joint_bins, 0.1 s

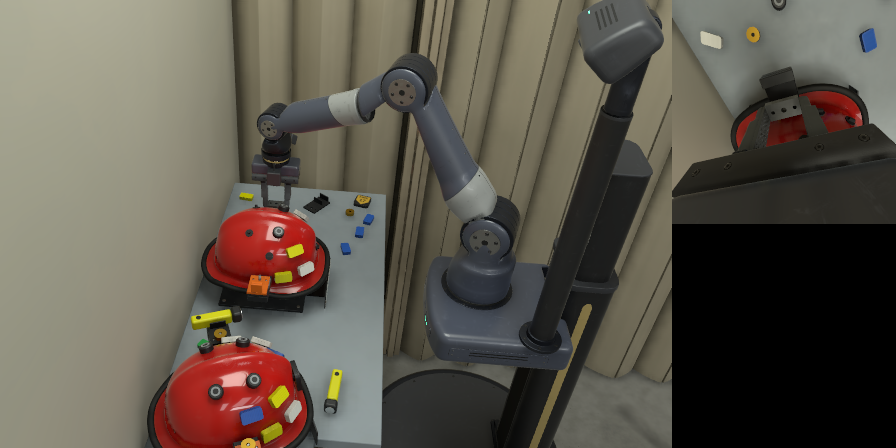R joints 18 42 72 0 66 -108, 552 -160 155, 0 0 -100, -100 0 0, 41. Torso joints 495. Base. Camera 362 1166 1125, 2 -79 -61, -100 -7 5

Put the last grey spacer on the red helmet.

128 129 129 128 126 128 74 128 128 128 128
